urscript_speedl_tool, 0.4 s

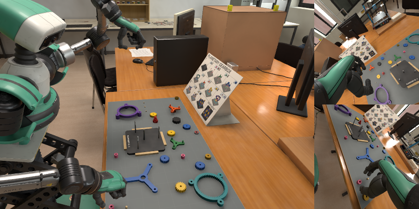R -135 578 442, 0 100 1, 65 -1 76, 39, tips 15 20 124, 24 73 125, 6 74 125, -10 40 66, -21 39 60. L -103 248 910, 0 100 0, -99 0 -17, 19, tips 17 -23 106, 17 -70 108, 6 -44 74, -10 -40 66, -22 -38 60. Base. Camera 1377, 1 49 87, 100 -2 0

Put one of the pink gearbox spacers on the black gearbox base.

speedl(in_tool([0.000, 0.000, 0.009, 0.01, 0.00, -0.01]), a=5) # right
rq_move(154) # right
set_thumb([0.000, 0.005, -0.001]) # right
set_index([0.000, 0.000, 0.000]) # right
set_middle([0.000, -0.003, 0.000]) # right
set_ring([0.000, 0.000, 0.000]) # right
set_little([0.000, 0.000, 0.000]) # right
speedl(in_tool([0.000, 0.000, 0.000, 0.00, 0.00, 0.00]), a=5) # left
rq_move(204) # left
set_thumb([0.000, 0.000, 0.000]) # left
set_index([0.000, 0.000, 0.000]) # left
set_middle([0.000, 0.000, 0.000]) # left
set_ring([0.000, 0.000, 0.000]) # left
set_little([0.000, 0.000, 0.000]) # left
set_base([0.000, 0.000, 0.000])
